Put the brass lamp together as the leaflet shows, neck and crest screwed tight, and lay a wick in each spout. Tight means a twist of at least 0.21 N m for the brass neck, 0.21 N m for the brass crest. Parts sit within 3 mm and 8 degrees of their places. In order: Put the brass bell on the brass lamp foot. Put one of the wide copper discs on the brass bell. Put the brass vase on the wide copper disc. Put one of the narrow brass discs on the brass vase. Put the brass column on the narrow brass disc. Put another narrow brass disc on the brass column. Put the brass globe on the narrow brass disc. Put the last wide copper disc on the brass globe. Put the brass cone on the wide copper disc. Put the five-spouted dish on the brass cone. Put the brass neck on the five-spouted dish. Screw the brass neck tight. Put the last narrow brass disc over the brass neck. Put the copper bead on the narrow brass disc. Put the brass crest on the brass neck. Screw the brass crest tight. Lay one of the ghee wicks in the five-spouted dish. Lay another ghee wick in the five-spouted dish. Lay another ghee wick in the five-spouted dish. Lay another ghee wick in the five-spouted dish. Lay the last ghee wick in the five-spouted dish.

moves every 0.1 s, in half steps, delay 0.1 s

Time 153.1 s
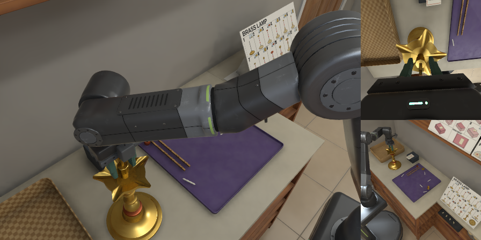C547 R472647341500600500568500574041e554552316

R504498500500460500500
hold
hold
hold
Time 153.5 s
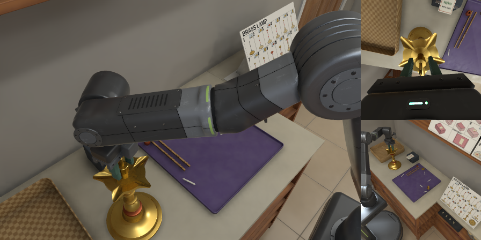C547 R472647341500600500548500588029e554552316

hold
R504498502500504500500
R504498502500526500500
R504498502500554500500
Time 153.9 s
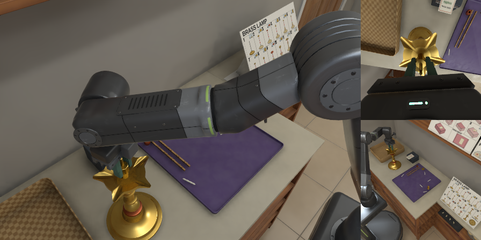C547 R472647341500600500550500586025e553552316

R504498502500582500500
R504498502500604500500
R504498502500614500500
R504498502500616500500
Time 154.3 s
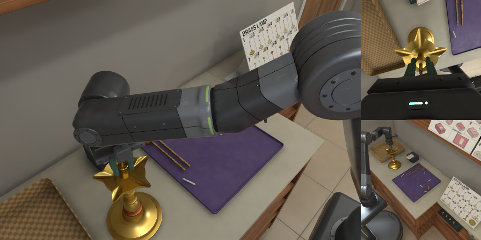C547 R472647341500600500592500540025e553552316

R504498502500616500500
R504498502500616500500
R504498502500614500500
R504498502500614500500
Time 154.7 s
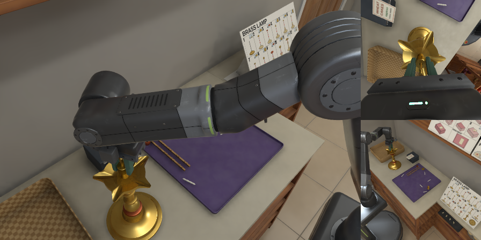C547 R472647341500600500591500458025e554552316

R504498502500616500500
R504498502500616500500
R504498502500616500500
R504498502500616500500
